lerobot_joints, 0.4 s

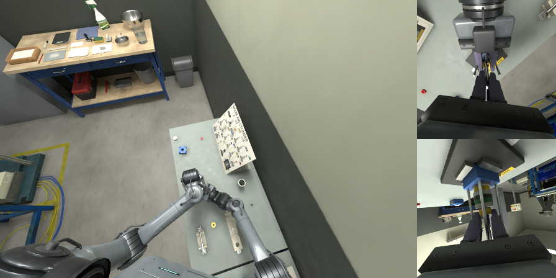R joints 1 2 -33 54 -38 4 -22, 315 121 107, 23 88 -42, -97 26 0, 24. L joints -7 4 -36 98 67 -89 31, 315 123 180, -1 0 -100, -88 47 0, 11. Torso joints 741. Base. Head 15 64. Camera 220 16 1033, 42 11 -90, 26 -97 0
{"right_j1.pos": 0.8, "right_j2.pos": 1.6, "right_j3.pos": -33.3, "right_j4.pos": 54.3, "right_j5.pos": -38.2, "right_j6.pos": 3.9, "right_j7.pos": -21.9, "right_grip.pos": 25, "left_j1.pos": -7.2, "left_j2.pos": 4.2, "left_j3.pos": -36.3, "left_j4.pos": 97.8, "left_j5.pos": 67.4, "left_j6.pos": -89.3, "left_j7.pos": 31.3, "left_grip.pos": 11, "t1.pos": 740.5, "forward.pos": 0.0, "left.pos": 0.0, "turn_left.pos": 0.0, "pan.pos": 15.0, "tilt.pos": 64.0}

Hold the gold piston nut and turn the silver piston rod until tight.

{"right_j1.pos": 0.8, "right_j2.pos": 1.7, "right_j3.pos": -33.3, "right_j4.pos": 54.4, "right_j5.pos": -38.3, "right_j6.pos": 4.0, "right_j7.pos": -22.0, "right_grip.pos": 15, "left_j1.pos": -7.2, "left_j2.pos": 4.2, "left_j3.pos": -36.3, "left_j4.pos": 97.8, "left_j5.pos": 67.3, "left_j6.pos": -89.3, "left_j7.pos": 31.2, "left_grip.pos": 22, "t1.pos": 740.6, "forward.pos": 0.0, "left.pos": 0.0, "turn_left.pos": 0.0, "pan.pos": 15.1, "tilt.pos": 64.0}
